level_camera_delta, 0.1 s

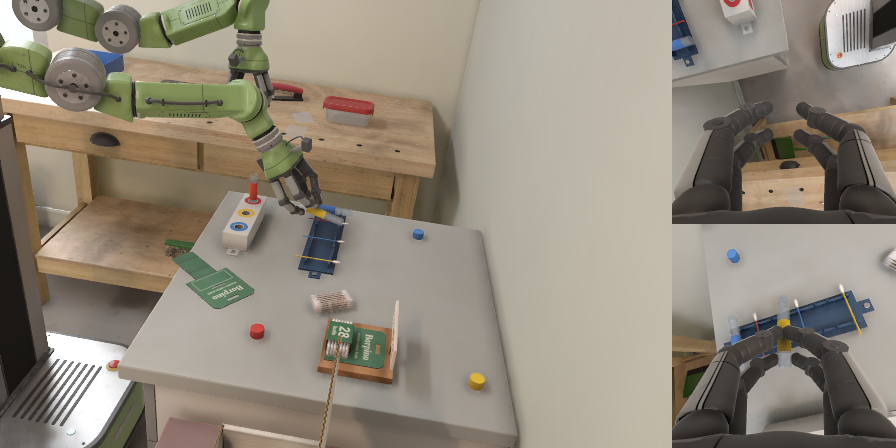R 10 598 1118, 59 80 -9, -35 16 -92, 0, tips 18 -7 146, 18 6 146, -18 15 146, -18 -14 146. L -158 502 1401, 6 99 -15, -93 10 35, 25, tips 18 21 147, 18 -20 147, -18 -20 147, -18 20 147. Base. Camera 679, 6 50 87, 99 -11 0

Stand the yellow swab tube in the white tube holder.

R483480494522533493500t500502499i500496499m500495498r500505499 L500500500500500500501t500500500i500500500m500500500r500500500
